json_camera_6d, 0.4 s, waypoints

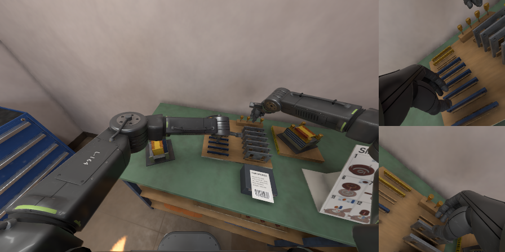R 338 -37 668, -6 73 68, 26 -65 71, 13, tips 12 27 105, 20 53 106, 5 53 106, -9 34 55, -18 33 50. L 143 65 642, 6 72 69, -11 69 -72, 14, tips 13 -26 105, 20 -53 105, 5 -53 105, -9 -34 56, -18 -33 50. Base. Head 0 46. Camera 1462, 0 -69 -72
{"right": {"position": [0.338, -0.037, 0.668], "rotation": [-0.963, -0.222, 0.155, 0.265, -0.650, 0.712], "gripper": 0.013, "thumb": [0.012, 0.027, 0.105], "index": [0.020, 0.053, 0.106], "middle": [0.005, 0.053, 0.106], "ring": [-0.009, 0.034, 0.055], "little": [-0.018, 0.033, 0.050]}, "left": {"position": [0.143, 0.065, 0.642], "rotation": [0.993, 0.032, -0.116, -0.106, 0.688, -0.718], "gripper": 0.014, "thumb": [0.013, -0.026, 0.105], "index": [0.020, -0.053, 0.105], "middle": [0.005, -0.053, 0.105], "ring": [-0.009, -0.034, 0.056], "little": [-0.018, -0.033, 0.050]}, "base": [0.000, 0.000, 0.000], "head": [0.000, 0.800]}

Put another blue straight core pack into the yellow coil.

{"right": {"position": [0.340, -0.037, 0.668], "rotation": [-0.962, -0.223, 0.154, 0.265, -0.650, 0.712], "gripper": 0.013, "thumb": [0.012, 0.026, 0.105], "index": [0.020, 0.053, 0.106], "middle": [0.005, 0.053, 0.106], "ring": [-0.009, 0.034, 0.055], "little": [-0.018, 0.033, 0.050]}, "left": {"position": [0.151, 0.078, 0.655], "rotation": [0.990, 0.078, -0.122, -0.141, 0.699, -0.701], "gripper": 0.014, "thumb": [0.013, -0.026, 0.105], "index": [0.020, -0.052, 0.105], "middle": [0.005, -0.053, 0.105], "ring": [-0.009, -0.034, 0.055], "little": [-0.017, -0.033, 0.050]}, "base": [0.000, 0.000, 0.000], "head": [0.002, 0.799]}
